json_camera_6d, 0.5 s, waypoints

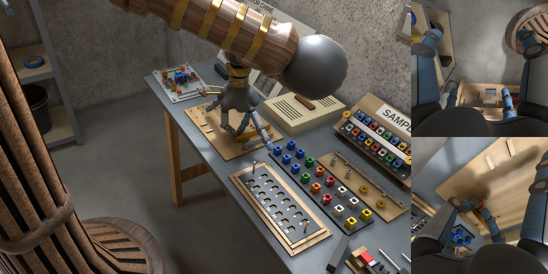R 105 -23 1157, 3 77 63, 75 -43 49, 14, tips 0 -16 179, 143 0 160, 0 17 179, -142 0 161. L -836 -480 1317, 0 75 66, 98 14 -16, 195, tips 0 110 179, 110 0 179, 0 -110 179, -110 0 179. Base. Camera 788, 0 -75 -66
{"right": {"position": [0.105, -0.023, 1.157], "rotation": [-0.657, -0.459, 0.598, 0.753, -0.435, 0.494], "gripper": 0.014, "thumb": [0.000, -0.016, 0.179], "index": [0.143, 0.000, 0.160], "middle": [0.000, 0.017, 0.179], "ring": [-0.142, 0.000, 0.161]}, "left": {"position": [-0.836, -0.480, 1.317], "rotation": [0.210, -0.648, 0.733, 0.978, 0.139, -0.157], "gripper": 0.195, "thumb": [0.000, 0.110, 0.179], "index": [0.110, 0.000, 0.179], "middle": [0.000, -0.110, 0.179], "ring": [-0.110, 0.000, 0.179]}, "base": [0.000, 0.000, 0.000]}

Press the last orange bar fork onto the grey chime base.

{"right": {"position": [0.105, -0.032, 1.149], "rotation": [-0.657, -0.461, 0.597, 0.753, -0.437, 0.492], "gripper": 0.000, "thumb": [0.000, -0.013, 0.177], "index": [0.139, 0.000, 0.163], "middle": [0.000, 0.012, 0.177], "ring": [-0.140, 0.000, 0.163]}, "left": {"position": [-0.837, -0.480, 1.317], "rotation": [0.210, -0.647, 0.733, 0.978, 0.139, -0.157], "gripper": 0.195, "thumb": [0.000, 0.110, 0.179], "index": [0.110, 0.000, 0.179], "middle": [0.000, -0.110, 0.179], "ring": [-0.110, 0.000, 0.179]}, "base": [0.000, 0.000, 0.000]}
